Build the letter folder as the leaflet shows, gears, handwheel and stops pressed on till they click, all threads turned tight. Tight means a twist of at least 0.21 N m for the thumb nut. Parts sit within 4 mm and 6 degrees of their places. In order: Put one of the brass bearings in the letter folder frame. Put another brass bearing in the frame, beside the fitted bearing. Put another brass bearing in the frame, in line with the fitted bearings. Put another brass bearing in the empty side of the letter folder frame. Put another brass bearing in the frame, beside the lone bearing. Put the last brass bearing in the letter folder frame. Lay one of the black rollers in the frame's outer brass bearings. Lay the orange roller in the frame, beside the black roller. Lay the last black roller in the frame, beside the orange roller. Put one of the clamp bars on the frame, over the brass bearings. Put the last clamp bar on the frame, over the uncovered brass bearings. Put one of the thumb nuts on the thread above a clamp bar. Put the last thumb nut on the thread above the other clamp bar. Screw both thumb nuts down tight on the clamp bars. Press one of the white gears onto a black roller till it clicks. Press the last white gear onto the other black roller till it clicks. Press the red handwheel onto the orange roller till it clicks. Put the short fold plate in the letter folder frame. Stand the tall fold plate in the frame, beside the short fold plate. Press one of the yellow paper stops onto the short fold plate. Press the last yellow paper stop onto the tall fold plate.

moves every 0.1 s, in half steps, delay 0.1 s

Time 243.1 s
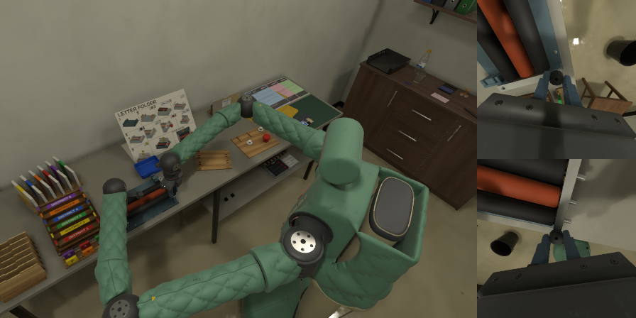C547 R448795461500600498564501577027e535724553 L400794423500600499489499401027e446724305

R501496503502612501500 L502494501500618500500
R502496501500614500500 L502494501500614500500
R503496499498614499500 L504496501500576500500
R503496499498606499500e495510494
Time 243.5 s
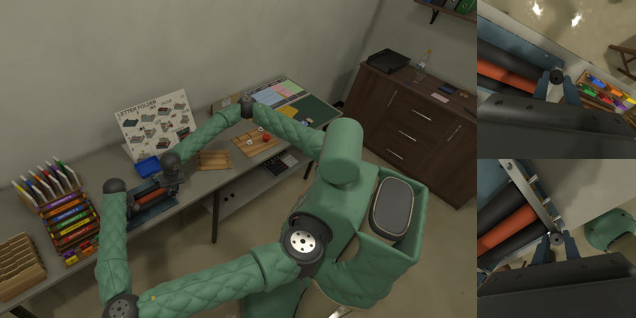C547 R447795462500600499598500518028e535726553 L400794423500600499434499425027e446724305

R501496498500570500500 Le494502515
R501496498500530500500
hold
hold
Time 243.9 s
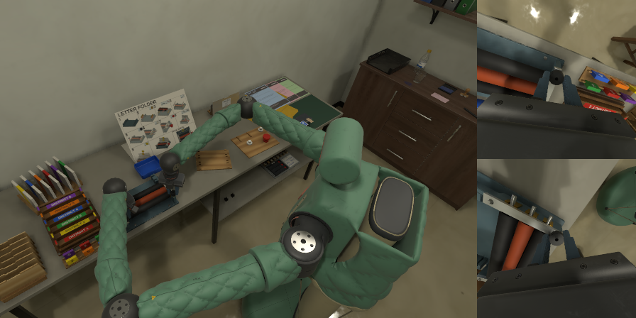C547 R448795462500600499599500487026e535725553 L400794423499600499432499426027e446723305

R501496498500530500500 L504496501500532500500
R501496498500554500500 L504496501500556500500
R500496500500546500500 L502496501500546500500
L502496501
